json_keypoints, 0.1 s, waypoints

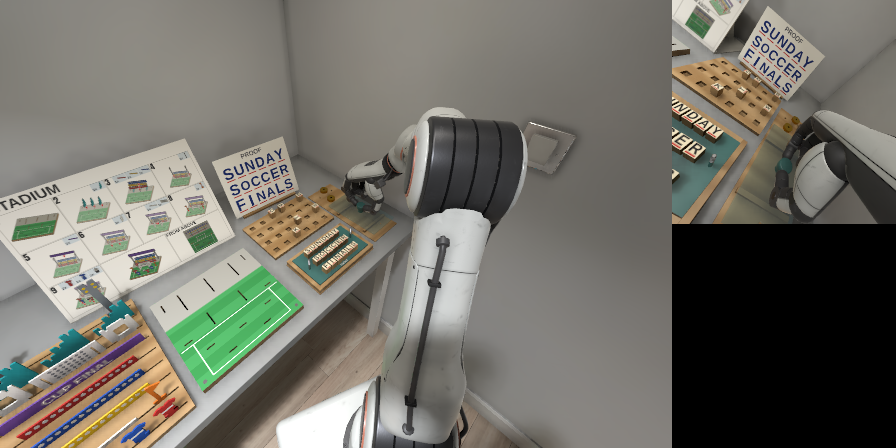R 626 -215 31, -1 0 -100, 92 40 -1, 8, tips 25 45 154, 26 87 156, 9 62 97, -14 57 87, -30 57 78. Camera 18 124 637, 66 -27 -70, -38 -92 0
{"arm": {"points": [626.3, -214.7, 150.9, 612.7, -220.3, 31.0, 638.4, -209.1, 30.9], "thumb": [24.5, 44.9, 153.8], "index": [25.7, 86.7, 155.8], "middle": [9.0, 61.7, 96.6], "ring": [-13.5, 57.0, 86.6], "little": [-29.5, 57.2, 78.0]}}

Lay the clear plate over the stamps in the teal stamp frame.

{"arm": {"points": [620.5, -208.6, 190.5, 610.5, -210.7, 70.5, 629.7, -205.3, 70.5], "thumb": [25.2, 53.4, 150.3], "index": [26.8, 77.6, 151.4], "middle": [9.0, 61.7, 91.5], "ring": [-13.7, 58.2, 81.5], "little": [-29.7, 58.4, 74.2]}}
